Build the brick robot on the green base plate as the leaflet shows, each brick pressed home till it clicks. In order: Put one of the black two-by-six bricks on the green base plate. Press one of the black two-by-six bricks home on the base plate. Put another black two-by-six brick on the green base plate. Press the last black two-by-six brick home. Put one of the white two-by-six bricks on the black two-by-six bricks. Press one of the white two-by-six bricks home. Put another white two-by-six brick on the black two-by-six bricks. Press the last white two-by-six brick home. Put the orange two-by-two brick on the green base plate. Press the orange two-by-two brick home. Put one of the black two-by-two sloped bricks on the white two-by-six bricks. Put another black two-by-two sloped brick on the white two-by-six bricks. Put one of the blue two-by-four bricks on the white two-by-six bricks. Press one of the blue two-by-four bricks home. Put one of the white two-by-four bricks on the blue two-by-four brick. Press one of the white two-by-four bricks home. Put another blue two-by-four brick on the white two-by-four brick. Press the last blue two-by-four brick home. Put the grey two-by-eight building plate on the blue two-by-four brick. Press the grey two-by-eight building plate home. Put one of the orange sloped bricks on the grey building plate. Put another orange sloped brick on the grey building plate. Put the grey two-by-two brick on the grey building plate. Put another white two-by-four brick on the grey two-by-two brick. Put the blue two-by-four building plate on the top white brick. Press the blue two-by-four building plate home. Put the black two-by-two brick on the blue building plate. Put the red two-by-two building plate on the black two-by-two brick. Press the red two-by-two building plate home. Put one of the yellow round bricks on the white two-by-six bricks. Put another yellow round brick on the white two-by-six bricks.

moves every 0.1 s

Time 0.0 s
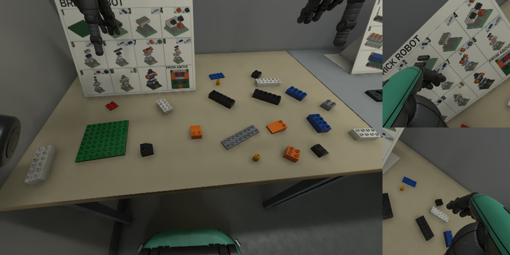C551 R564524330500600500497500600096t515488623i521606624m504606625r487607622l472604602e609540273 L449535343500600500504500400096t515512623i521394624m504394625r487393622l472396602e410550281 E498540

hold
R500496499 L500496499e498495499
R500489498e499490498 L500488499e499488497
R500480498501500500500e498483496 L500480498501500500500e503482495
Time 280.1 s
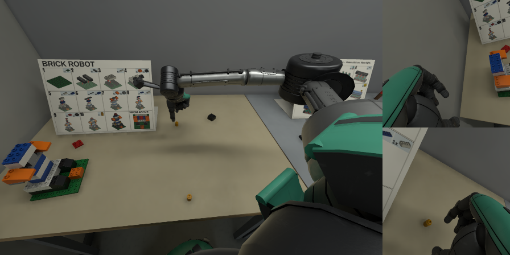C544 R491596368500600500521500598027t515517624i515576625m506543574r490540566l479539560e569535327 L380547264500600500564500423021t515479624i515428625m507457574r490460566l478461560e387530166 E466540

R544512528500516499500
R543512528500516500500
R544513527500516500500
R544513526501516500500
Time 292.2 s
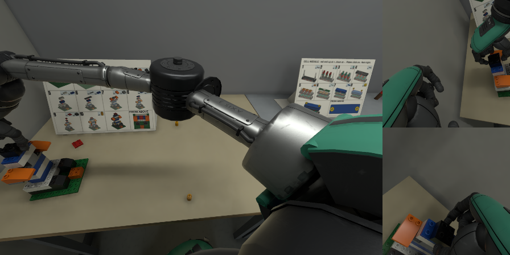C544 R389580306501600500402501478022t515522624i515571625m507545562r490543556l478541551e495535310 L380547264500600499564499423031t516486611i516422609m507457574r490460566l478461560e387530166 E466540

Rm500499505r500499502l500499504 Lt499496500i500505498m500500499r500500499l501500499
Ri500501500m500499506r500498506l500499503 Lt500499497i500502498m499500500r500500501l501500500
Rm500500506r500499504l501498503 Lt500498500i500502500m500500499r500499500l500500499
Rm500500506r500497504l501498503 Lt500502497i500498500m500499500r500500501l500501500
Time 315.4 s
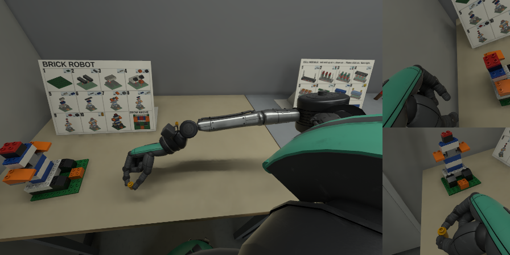C544 R462601295469564430408500540002t515536624i516561625m506545563r490542556l478542550e581552319 L372561276501600500549500413011t515472624i515434625m506457574r490460566l479461560e385533172 E466540

R476499498500517500500
R477499498500515500500
R478499498500514500500
R478500499500515500500
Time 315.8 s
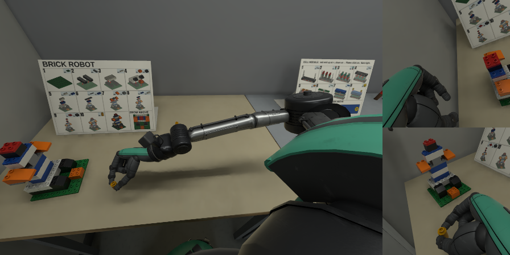C544 R451601294455564438420501560002t515536624i516561625m506545563r490542556l478542550e576555321 L372561276501600500549499413011t515472624i515434625m506457574r490460566l479461560e385533172 E466540

R475500500500517500500
R464500499501524500500
R454500499501530500500
R449500500500533501500
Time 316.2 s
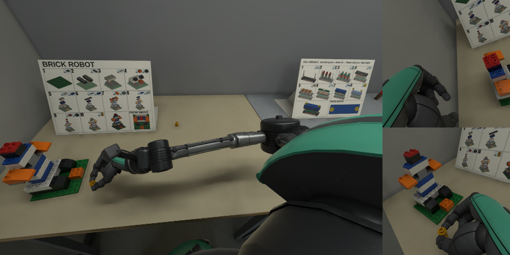C544 R436601295437565457444500583002t515536624i516561625m506545563r490542556l478542550e562575316 L372561276500600500549500413011t515472624i515434625m506457574r490460566l479461560e385533172 E466540

R449501499500533501500e430546473
R452502498500532500500e426533470
R455502498501530500500e429522466
R459503498501526499500e435512465
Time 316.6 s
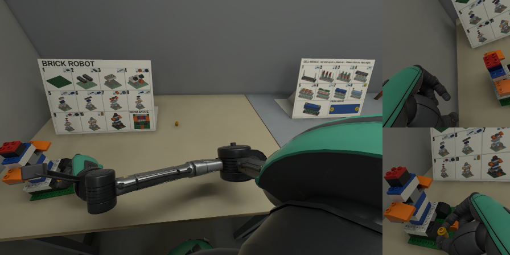C544 R414601296423564490487500599002t515536624i516561625m506545563r490542556l478542550e532590303 L372561276501600500549499413011t515472624i515434625m506457574r490460566l479461560e385533172 E466540

R463505498500522499500e444503468
R467507499500517499500e454497474
R473507499500511499500e465491485
R485505499e481492495
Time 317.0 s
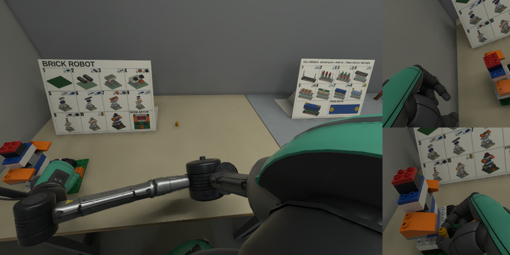C544 R400604297424564509512500599002t515536624i516561625m506545563r490542556l478542550e512589293 L372561276501600500549500413011t515472624i515434625m506457574r490460566l479461560e385533172 E466540

L500499500
hold
R501500500500500500500
R501501501501500500500
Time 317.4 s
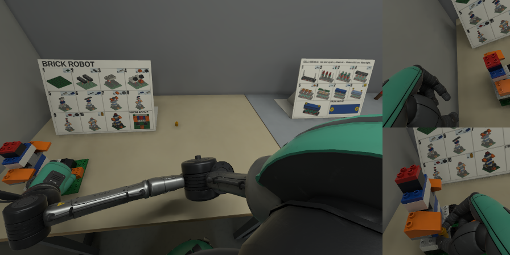C544 R399604297424564510513500599002t515536624i516561625m506545563r490542556l478542550e511588293 L372561276501600500549500413011t515472624i515434625m506457574r490460566l479461560e385533172 E466540

R502504503503500501500
R502506505504500502500
R500506503
hold
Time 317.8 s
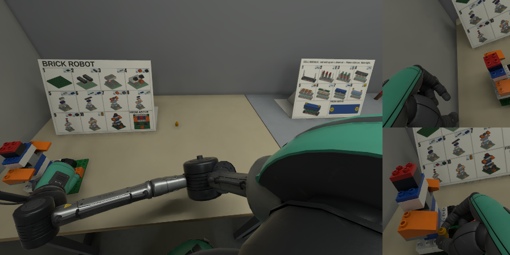C544 R399606298423562513513496599002t515536624i516561625m506545563r490542556l478542550e512589293 L372561276501600500549500413011t515472624i515434625m506457574r490460566l479461560e385533172 E466540

R499501499
R499501500
R500502500
R501502500
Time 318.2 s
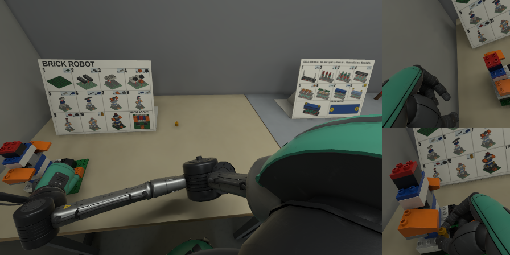C544 R399607298423562513513496599002t515536624i516561625m506545563r490542556l478542550e512589293 L372561276501600500549500413011t515472624i515434625m506457574r490460566l479461560e385533172 E466540

R501502500
hold
hold
R500499500
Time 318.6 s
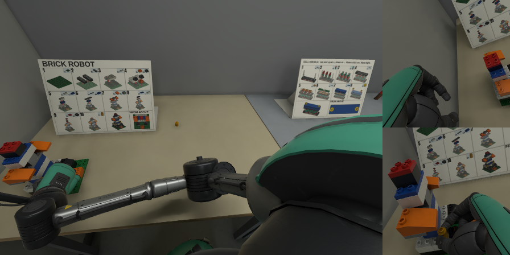C544 R399607298423562513513496599002t516536624i516561625m506545563r490542556l478542550e512589293 L372561276501600500549500413011t515472624i515434625m506457574r490460566l479461560e385533172 E466540

R500498500
R500498498501500501500
R500499497502500501500
R500501498
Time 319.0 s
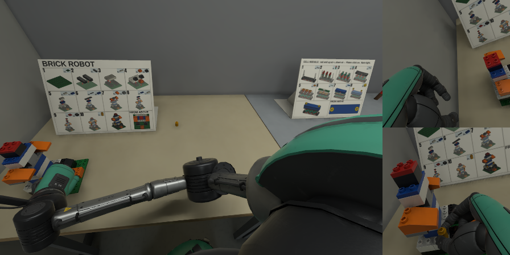C544 R399607298422562513513495599002t516536624i516561625m506545563r490542556l478542550e512589293 L372561276501600500549500413011t515472624i515434625m506457574r490460566l479461560e385533172 E466540

R500502500
R500502500
hold
hold
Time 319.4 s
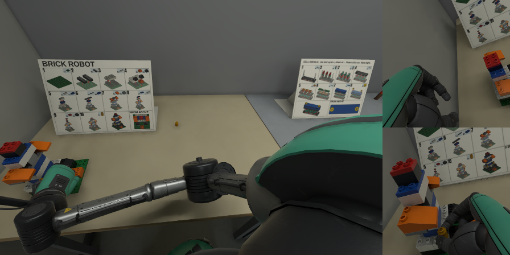C544 R399607298422562514513495599002t516536624i516561625m506545563r490542556l478542550e512589292 L372561276501600500549500413011t515472624i515434625m506457574r490460566l479461560e385533172 E466540

hold
hold
R501500500
hold
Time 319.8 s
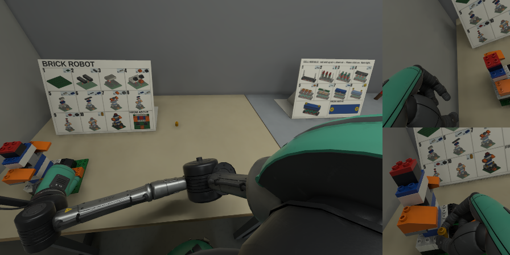C544 R399607298422562514513495599002t516536624i516561625m506545563r490542556l478542550e512589292 L372561276501600500549500413011t515472624i515434625m506457574r490460566l479461560e385533172 E466540

hold
R500501500
R500502500
R500503500
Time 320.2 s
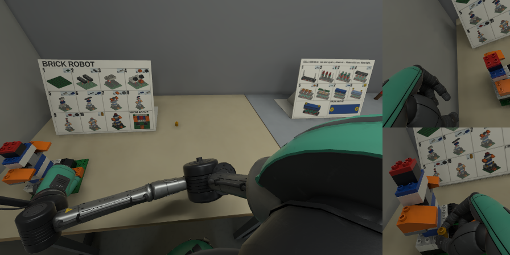C544 R399608298422561514513495599002t516536624i516561625m506545563r490542556l478542550e512589292 L372561276501600500549500413011t515472624i515434625m506457574r490460566l479461560e385533172 E466540

hold
R500503500
R500504500t500517494r499501500
R500504500
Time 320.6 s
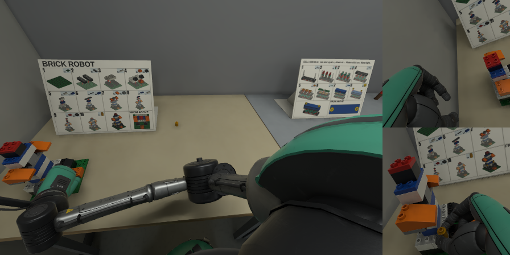C544 R399608298422561514513495599002t516536624i516560625m506545563r490543556l478542550e512589292 L372561276501600500549500413011t515472624i515434625m506457574r490460566l479461560e385533172 E466540

R500504500
R500505501
R500506501
R500500500500500500500
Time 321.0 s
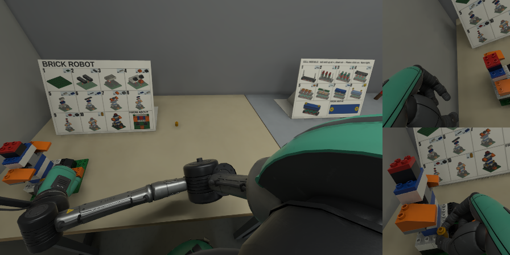C544 R399609298422561514513495599002t516536624i516560625m506545563r489543556l478542550e512590292 L371561276500600500549500413011t515472624i515434625m506457574r490460566l479461560e385533172 E466540

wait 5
Rt500514496i502487496
Rt500505499i501495499
Rt500499500i500501500
Rt500499500
Rt500498500i500501500
Rt500498500i500502500
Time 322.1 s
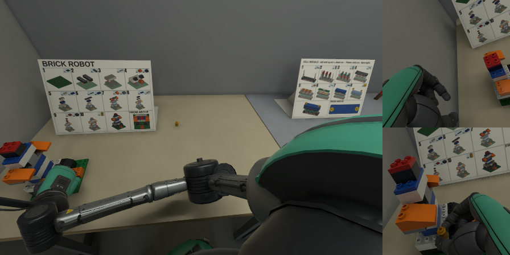C544 R399609298422561514513495599006t516533625i516562625m506545563r489543556l478542550e512590292 L372561276501600500549500413011t515472624i515434625m506457574r490460566l479461560e385533172 E466540

Rt500494500i500505500m500500501r500499501l500500501
Rt499493500i499508500m500498504r500498504l501498504
Ri499509500m500497505r500499503l501498506
Ri499505500m500498508r500499506l501499503
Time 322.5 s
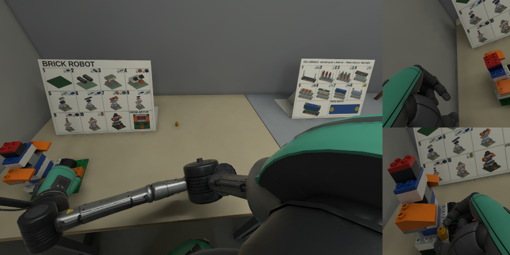C544 R399609298422561514513495599015t515526625i515571625m506543567r490542559l478540555e512590292 L372561276501600500549500413011t515472624i515434625m506457574r490460566l479461560e385533172 E466540

Ri500499500m500500506l501498503
Rm500501505r500500504l501499503
Ri500497501m500500502r500500502l500499504
Rm500501502r500500502l500500502
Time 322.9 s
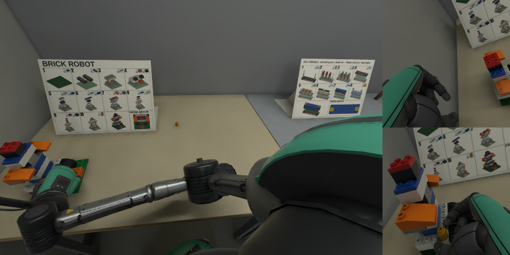C544 R399609298422561514513495599015t515526625i515569626m506543573r490541564l478539559e512590292 L372561276501600500549500413011t515472624i515434625m506457574r490460566l479461560e385533172 E466540

Rl500500501
R502499500t500499500r500500501
R512496498r500499501
R524492497
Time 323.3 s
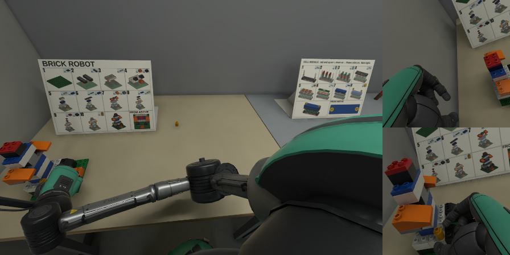C544 R402607297422561514513495599016t515525625i515568626m506544574r490540566l478539559e514590293 L372561276501600500549499413011t515472624i515434625m506457574r490460566l479461560e385533172 E466540

R532489501500499499500
R536489509499498499500e532502518
R536492523499495499500e540497525
R534495535499493499500e547491529
